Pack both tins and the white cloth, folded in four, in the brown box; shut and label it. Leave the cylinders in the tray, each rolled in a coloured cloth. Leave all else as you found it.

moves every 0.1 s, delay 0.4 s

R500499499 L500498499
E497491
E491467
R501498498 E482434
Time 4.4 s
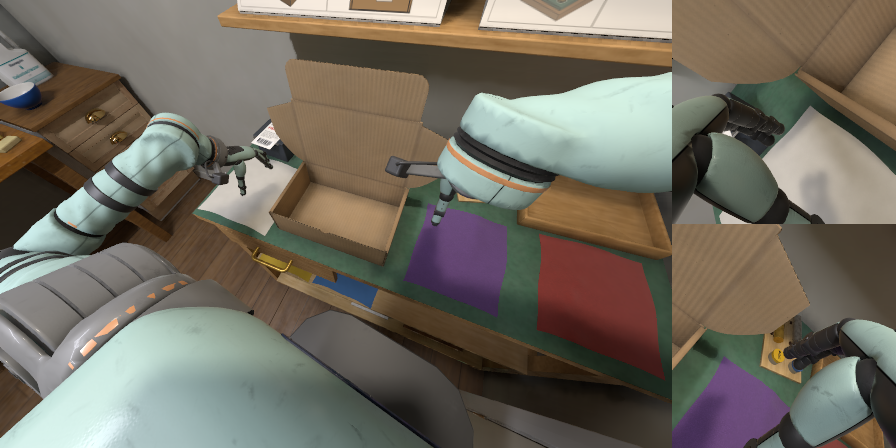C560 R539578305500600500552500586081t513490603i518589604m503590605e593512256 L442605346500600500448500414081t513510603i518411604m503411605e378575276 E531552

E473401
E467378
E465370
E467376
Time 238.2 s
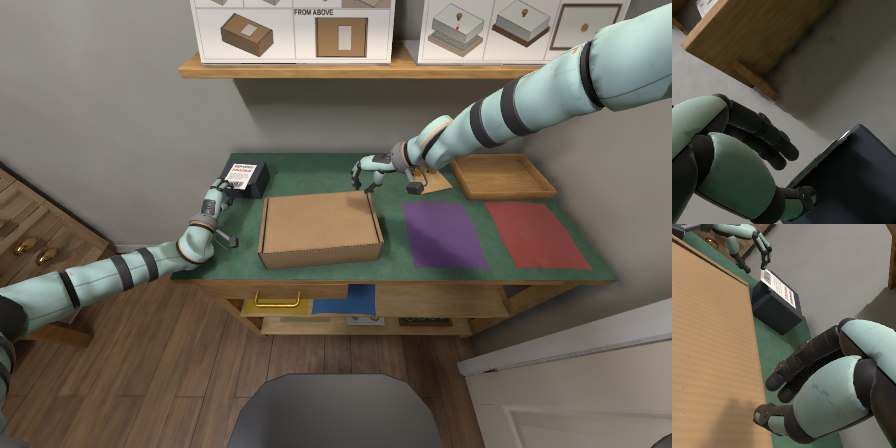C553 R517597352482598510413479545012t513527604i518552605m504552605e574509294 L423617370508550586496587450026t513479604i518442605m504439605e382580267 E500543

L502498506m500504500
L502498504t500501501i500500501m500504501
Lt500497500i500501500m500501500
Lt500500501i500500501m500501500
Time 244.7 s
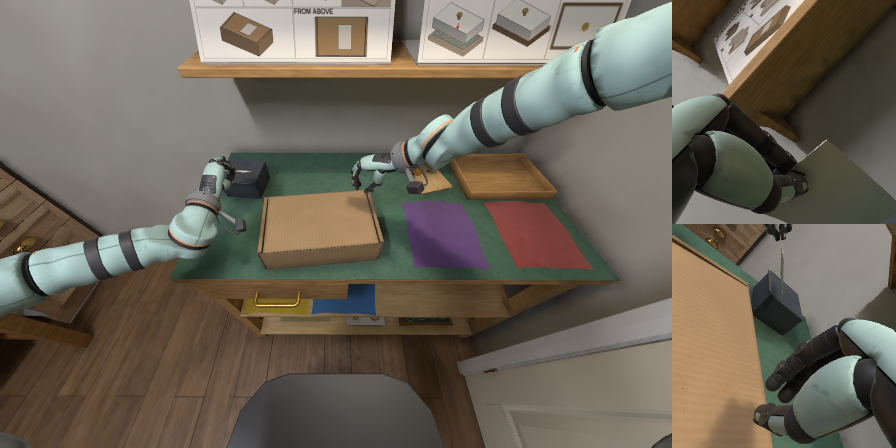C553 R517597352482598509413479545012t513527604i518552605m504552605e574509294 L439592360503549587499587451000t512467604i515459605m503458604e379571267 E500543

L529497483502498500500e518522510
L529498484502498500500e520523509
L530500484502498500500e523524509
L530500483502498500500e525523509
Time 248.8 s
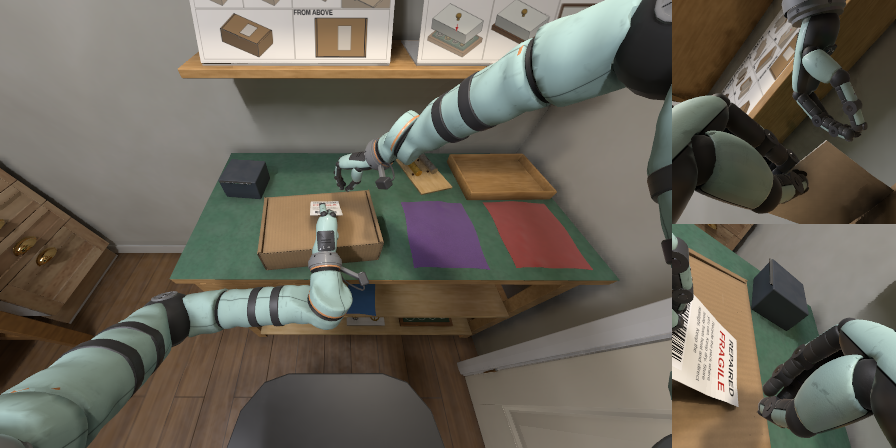C553 R505599355489599506415488552000t513535603i518546604m504548604e561510296 L496602334492542590504591458000t512467604i517459605m503457605e425608277 E500543

R488508499t500501500i500499500m500499500 L501507496499500500500
R490510499t501505498i500497499m500498499 L500506496
R492511499t501508497i500495498m500497499 L500505497
R495512498t500497501i500501501m500500501 L500504497499500500500
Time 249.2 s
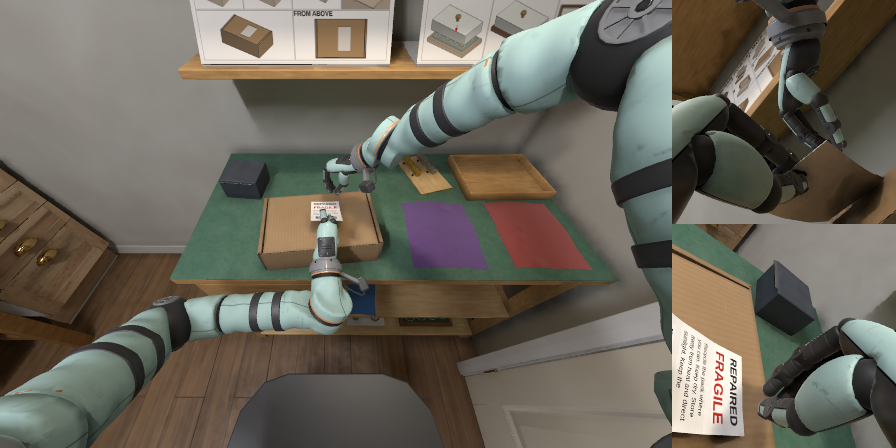C553 R498602355490599506415488552001t513533604i518546605m504548605e556513298 L496605333492542590504591458000t512467604i517459605m503457605e426609275 E500543

R496511498i500502501 L500504497
R497507498m500501501 L500503497
R498504499 L500501498
hold
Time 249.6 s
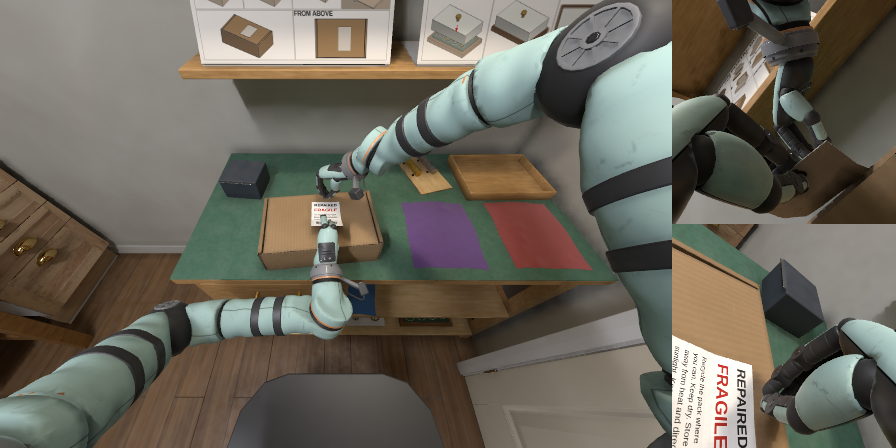C553 R494607355490599506415488552000t513536603i518545604m504545604e554518300 L496608332492543590504590457000t512467604i517459605m503457605e426611274 E500543

hold
hold
hold
hold
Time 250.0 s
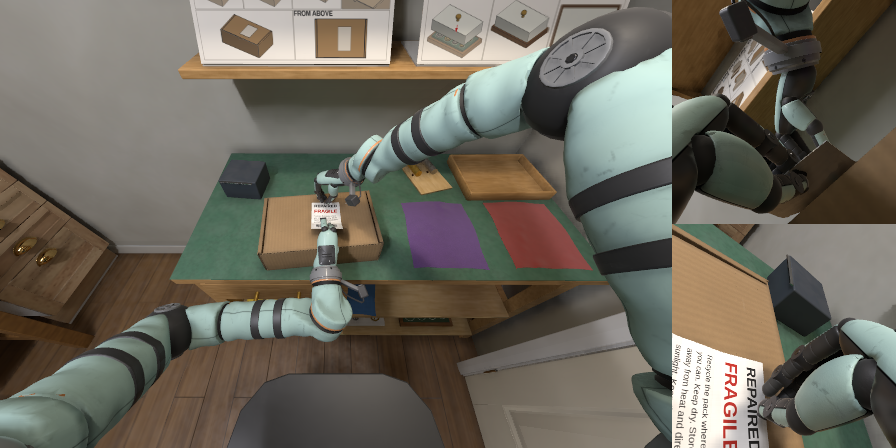C553 R493610355490599506415488552002t513532605i518546605m504546605e554520301 L496610331492544590504590457000t512467604i517459605m503457605e425611273 E500543

L501498499
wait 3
R500499498
R500499497
R500500496
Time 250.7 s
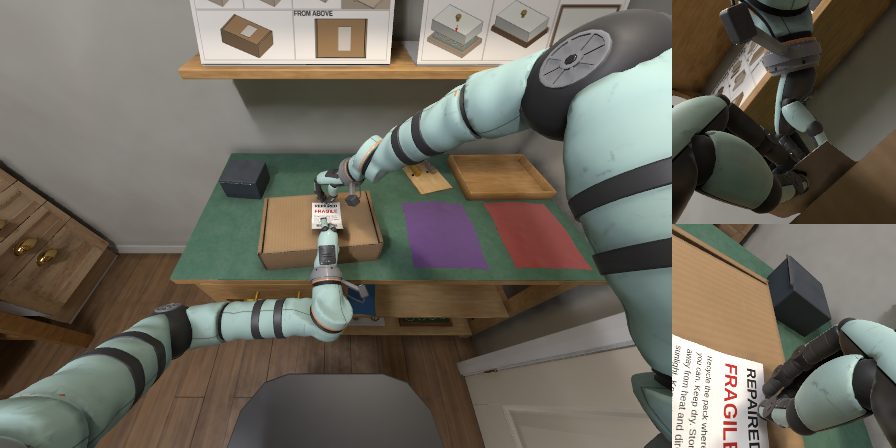C553 R493610355490599506415488552002t513532605i518546605m504546605e554520301 L496610331492544590504590456000t512467604i517459605m503457605e426611273 E500543

R500501496
R500501496
R499501496
hold
R500499498
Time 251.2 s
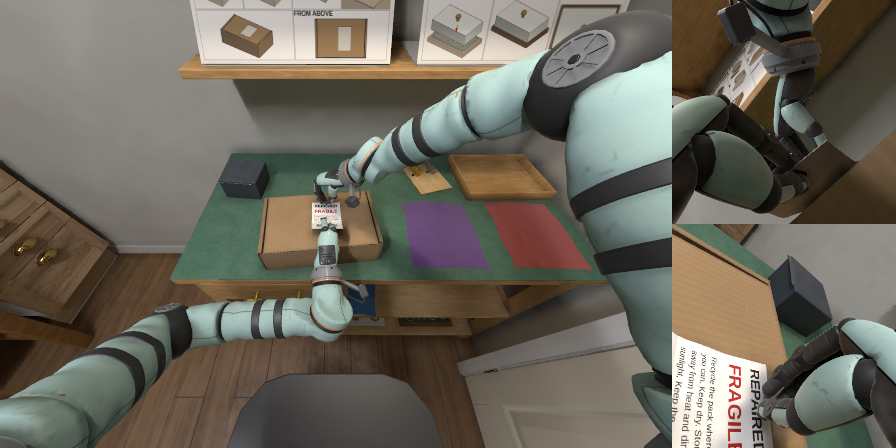C553 R493611354490599506415488552002t513532605i518546605m504546605e555521301 L496610331492544590504590456000t512467604i517459605m503457605e426611273 E500543

R500499498
hold
hold
hold
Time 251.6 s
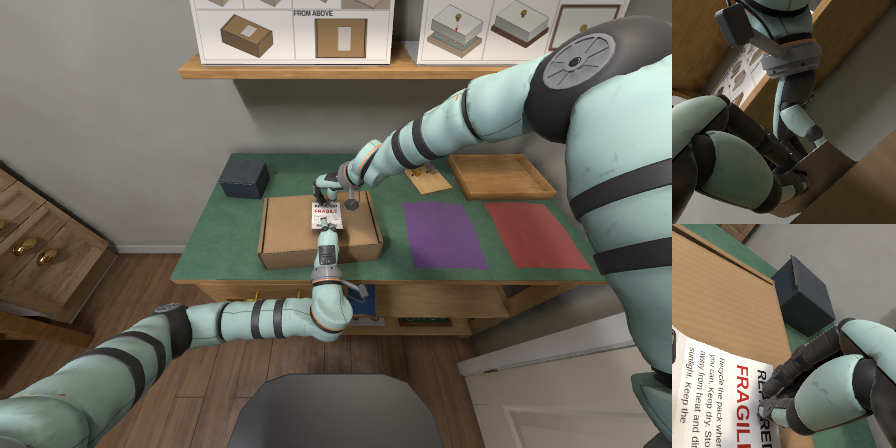C553 R493611353490599506415488552002t513532605i518546605m504546605e556521301 L496610331492544590504590456000t512467604i517459605m503457605e426611273 E500543

R501500499
R501501499
R500501499
R500501499
hold
R500501499
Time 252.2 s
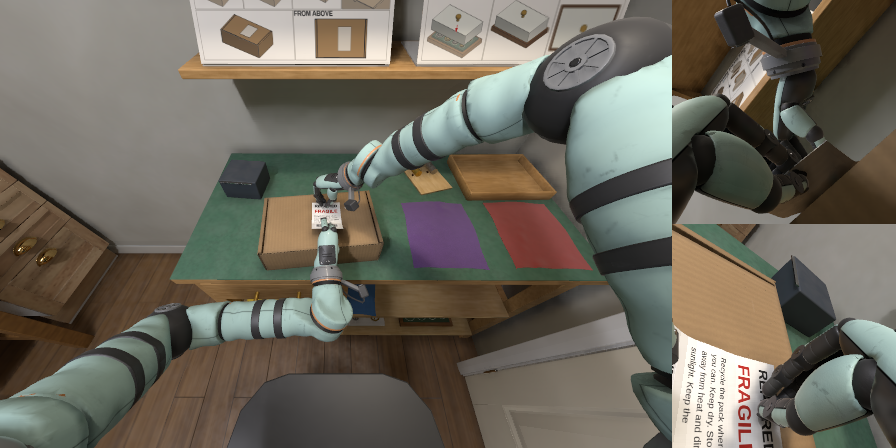C553 R493612353490599506415488552002t513532605i518546605m504546605e556522302 L496610331492544590504590457000t512467604i517459605m503457605e426611273 E500543

hold
hold
hold
hold
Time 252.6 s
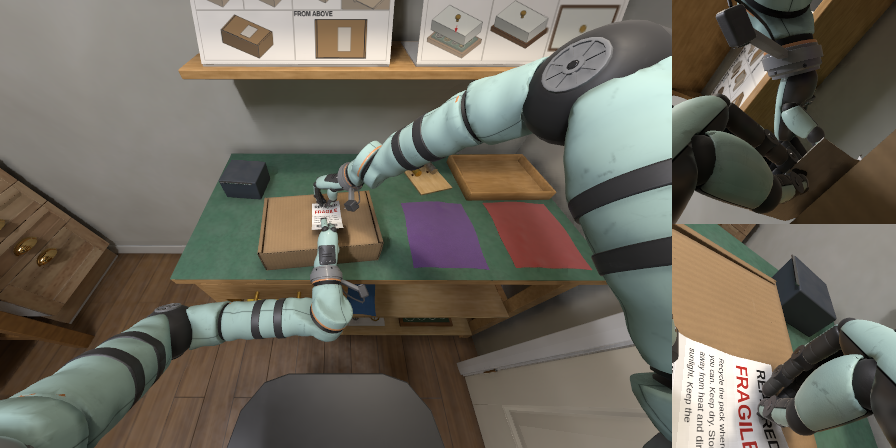C553 R493612354490599506415488552001t513532604i518546605m504546605e556522302 L496610332492544590504590457000t512467604i517459605m503457605e426611273 E500543

hold
L500498499t501494498i500505498m500501500
Rt499499500 L500497499t501500500i500499500m500501500
L500496499t500501500m500499500
Lt500501500i500498501m500498500
Lt500502500i500497501m500497500
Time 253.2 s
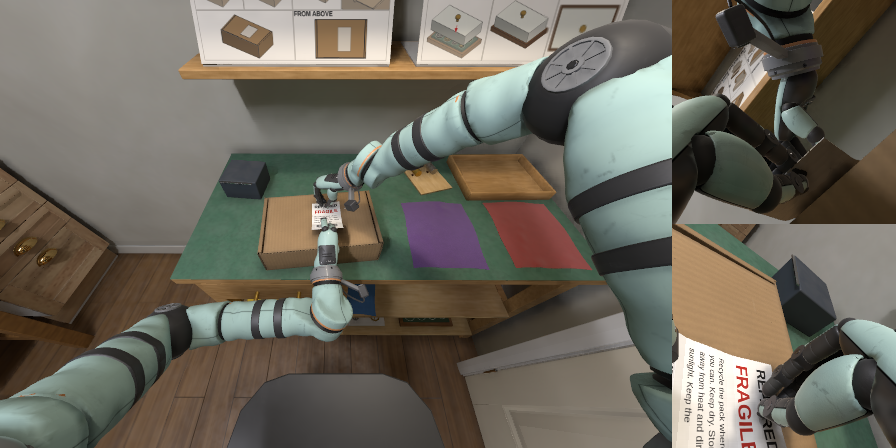C553 R493612354490599506415488552001t513532604i518546605m504546605e556522302 L496610332492544590504590457000t512467604i517459605m503457605e426611273 E500543

L500498500t500502500i500494502m500496500
R500501499 Lt500507500i500489500m500492500
Lt501508500i500488500
L500499499t501509500i501491500
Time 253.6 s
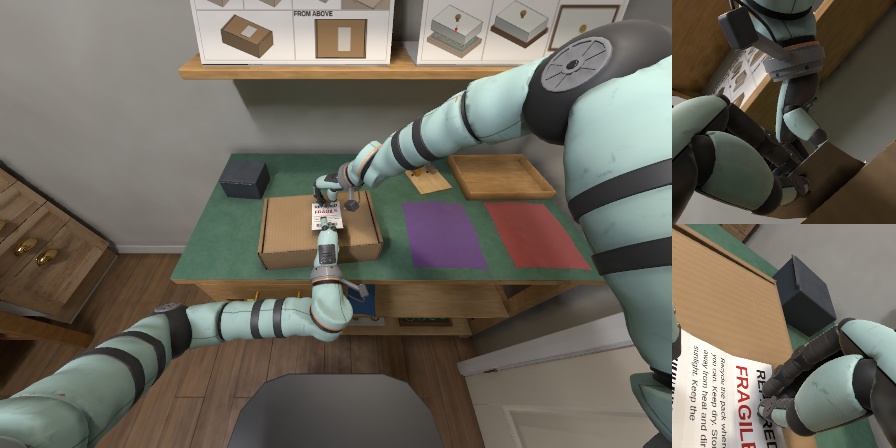C553 R493612353490599506415488552002t513532604i518546605m504546605e556522302 L496609331492544590504590456000t512469604i517458605m503456605e426611273 E500543

Lt501507500i501497499
hold
hold
Lt501500500
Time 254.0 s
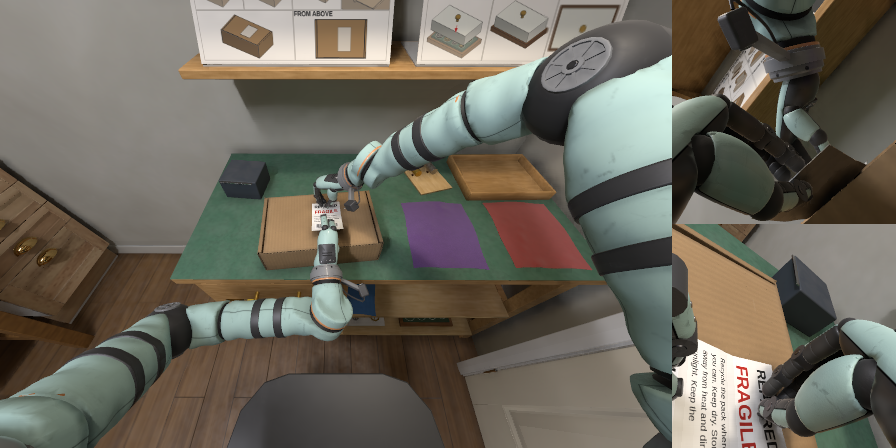C553 R493612353490599506415488552001t513532604i518546605m504546605e556522302 L496609332492544590504590457014t512475604i517448606m503449605e426611273 E500543

Rt499499501
Lt501498500
hold
Lt501497500
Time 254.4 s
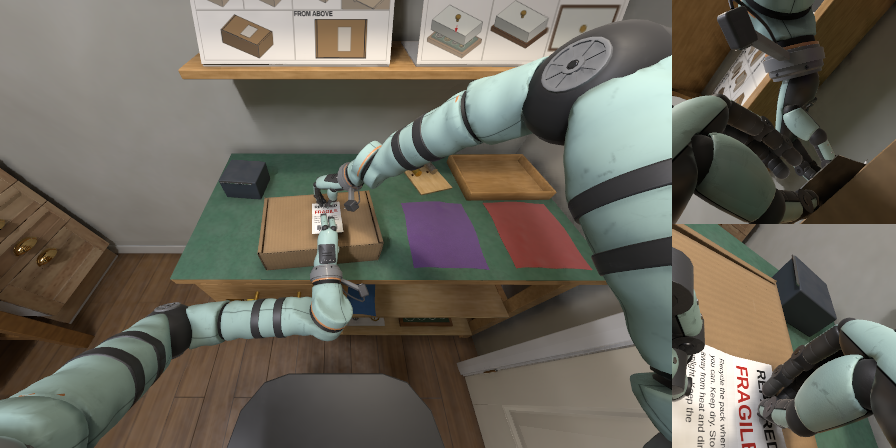C553 R493612353490599506415488552002t513532604i518546605m504546605e556522302 L496609332492544590504590457020t513481604i518448605m503448605e426611273 E500543

hold
Lt500499500i500499500m500499500
Rt500498500 L501498495e500500502
L501498489t500496500i500502500m500501500e500502499
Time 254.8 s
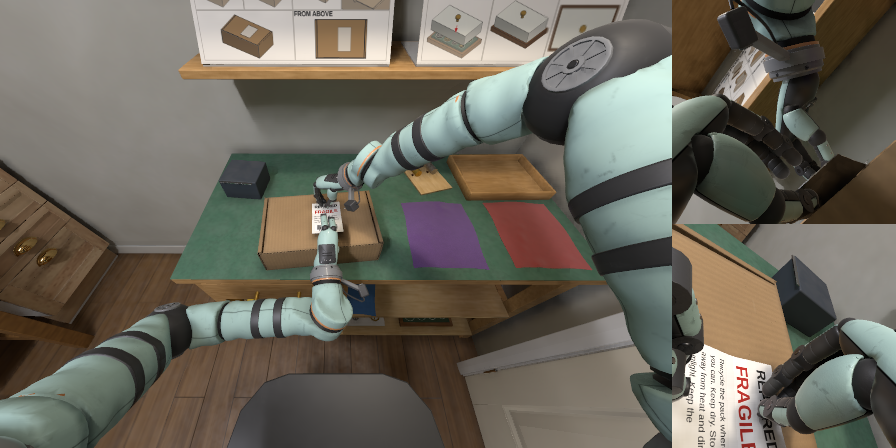C553 R493612353490599506415488552001t512533605i518546605m504546605e556522302 L496609332492544590504590457019t513479604i518448605m503448605e426611273 E500543

L498495482498501499500t500497500i500499500m500499500e495503495
L493492477496503499500t500499500i500498500m500498500
L486491481494505500500
L481490487492506500500
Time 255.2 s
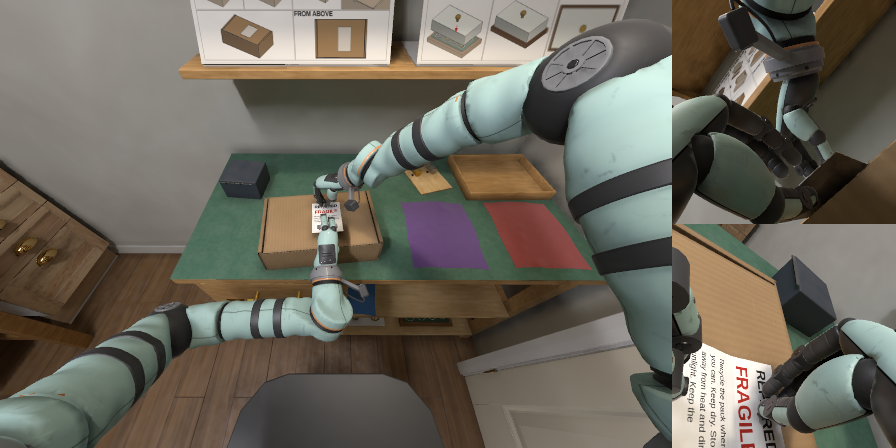C553 R493612353490599506415488552001t513532605i518546605m504546605e556522301 L496608330492544590503590457019t513478604i518447605m503447605e426611273 E500543

L477488493491507501500t500501500i500499500m500498500
L475488499491507501500t500501500i500499500e464480503
L474488503491507501500t500501500i500499500e462474504
L474488506491507501500t500501500i500499500e461469502
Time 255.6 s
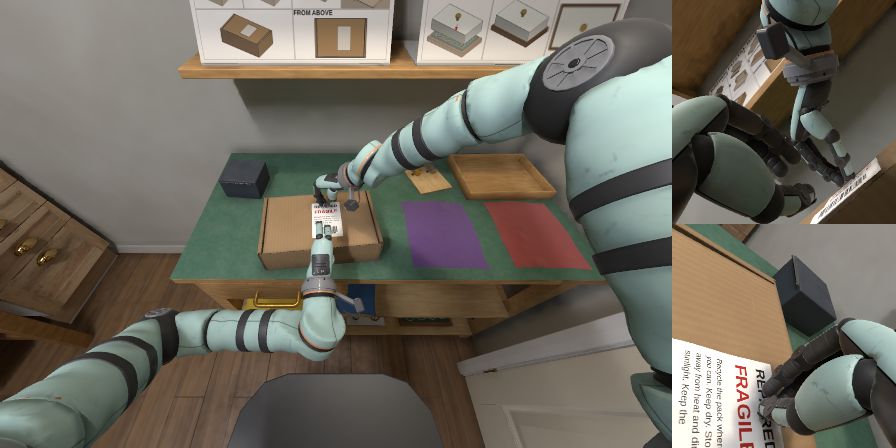C553 R493612353490599506415488552001t513533604i518546605m504546605e556522302 L492606322498551586501586449018t513476604i518445605m503446605e417610270 E500543

Rt499498501 L473488506491507501500t500501500i500499500m500499500e461465500
L473487506492507501500t500501500i500499500e461460498
L474488507491507501500t500501500i500498500m500499500e463458494
L474488508490507502500t500501500e469479477
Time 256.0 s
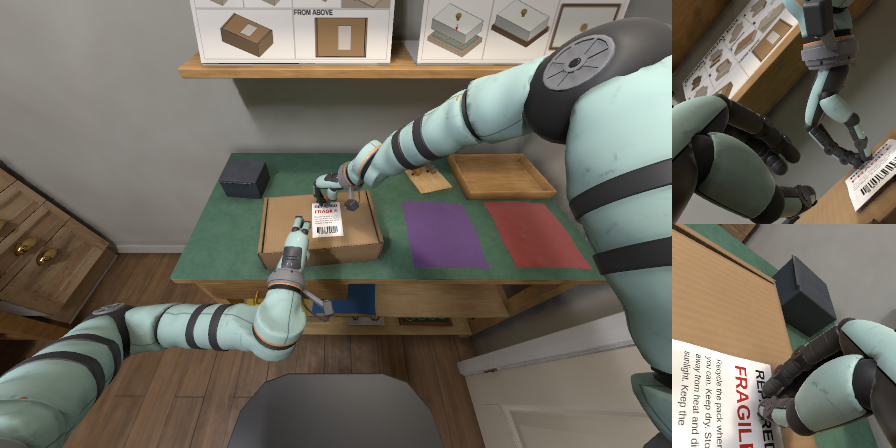C553 R493612353490599506415488552001t513532604i518546605m504546605e556522302 L481601322507562578494578438020t513477604i518444605m503444605e400599271 E500543

L475488509491508502500t500502500m500498500e474489471
Rt499498500 L475489511491508502500m500499500e475471482
L477490515490507503500t500502500i500499500m500498500e477453493
Rt500497500 L478490517490507504500
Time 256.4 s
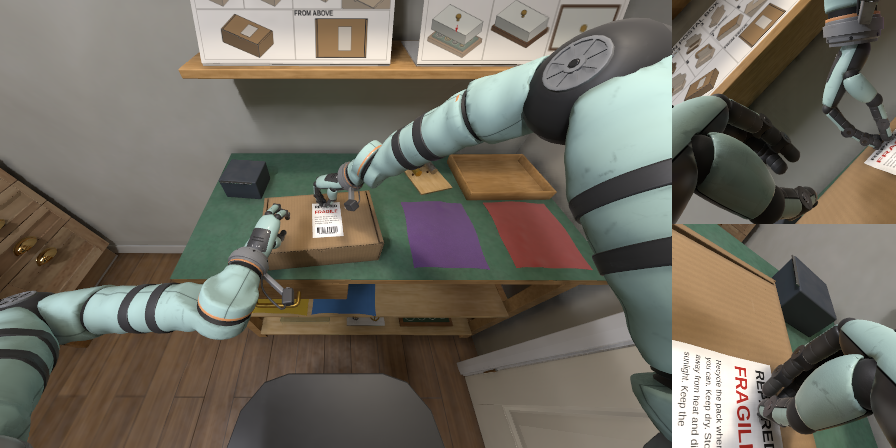C553 R493612353490599506415488552002t513532605i518546605m504546605e556522302 L469597325514573567485569429022t513478604i518443605m503443605e384585266 E500543

L479490516490507504500t500502500i500498500m500498500
L480491515490507503500t500501500
L484492513492505503500t500501500
L488493509495504502500
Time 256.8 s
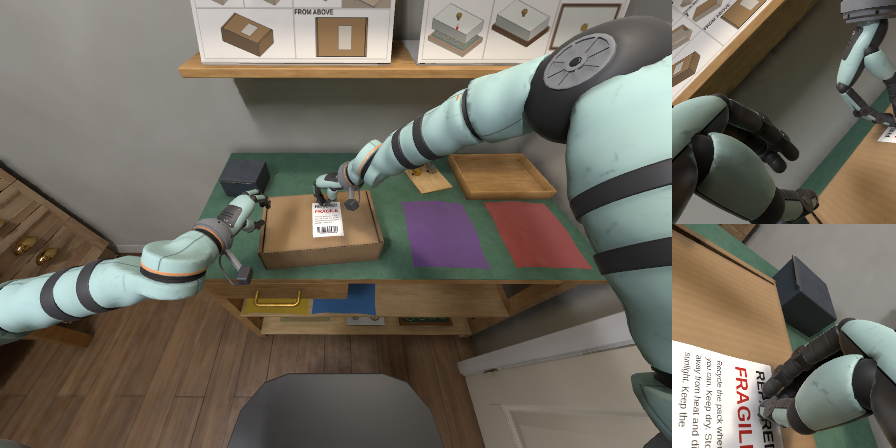C553 R493612353490599506415488552002t512532605i518546605m504546605e556522302 L459593330517583553473556422026t513480604i518442605m503441605e375568261 E500543

L493495505497502501500
hold
hold
Rt500499501
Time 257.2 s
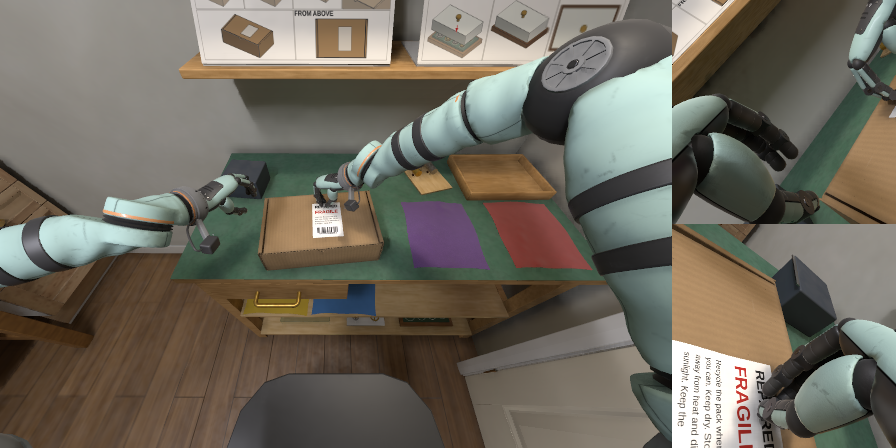C553 R493612353490599506415488552002t513532604i518546605m504546605e556522302 L450590336518590541464544418028t512481604i518440605m503440605e372554259 E500543

hold
hold
L502499500
hold
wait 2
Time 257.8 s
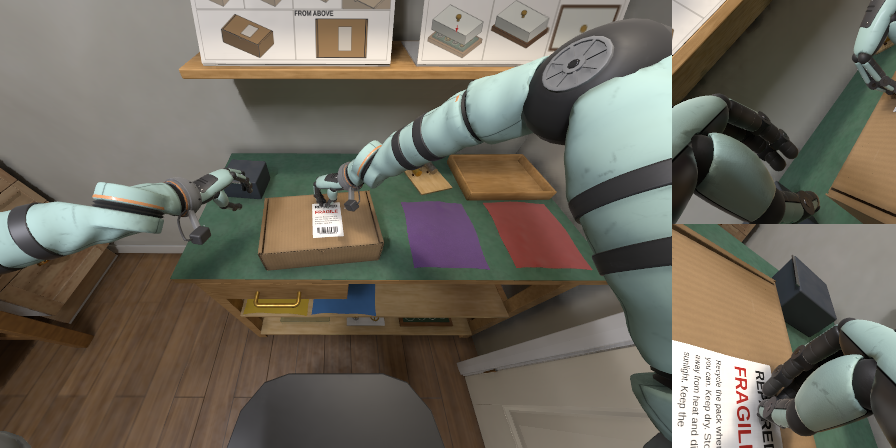C553 R493612353490599506415488552002t513532605i518546605m504546605e556522302 L449590337518590539463543418028t512481604i518440605m503440605e372553259 E500543

R501499496
R502497493
R503497490
R503496487t501500500
R503497485
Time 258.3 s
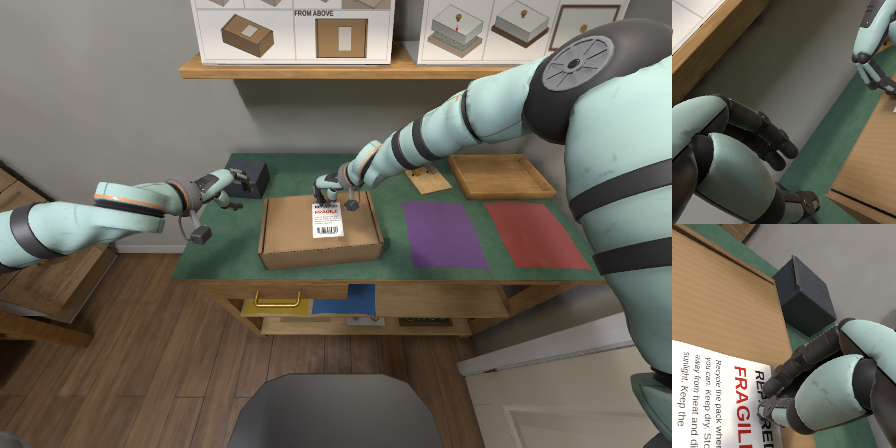C553 R493612353490599506415488552001t512532605i518546605m504546605e557522302 L449590337518590539463543418028t512481604i518440605m503440605e372553259 E500543

R502499484t500501499
R502501486
R502503489
R502504491
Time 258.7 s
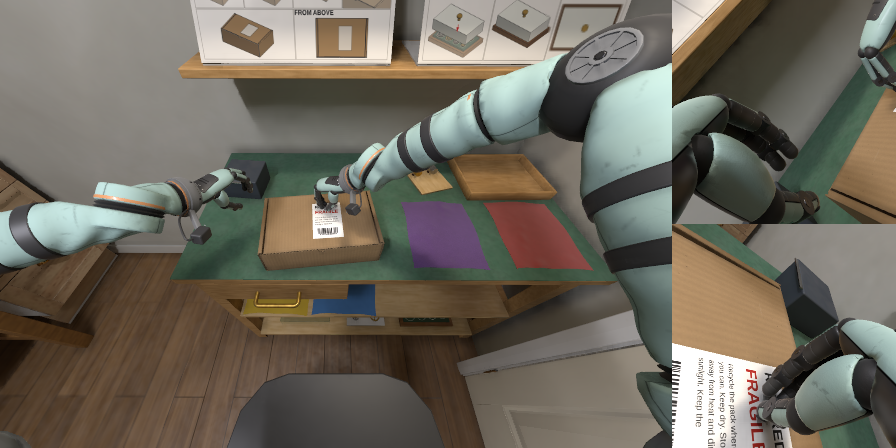C553 R494611349490599507415488552003t513531605i518546605m504546605e562521301 L449590337518590539463543418028t512481604i518440605m503440605e372553258 E500543

R502503494
hold
Rt502497501
Rt502496502
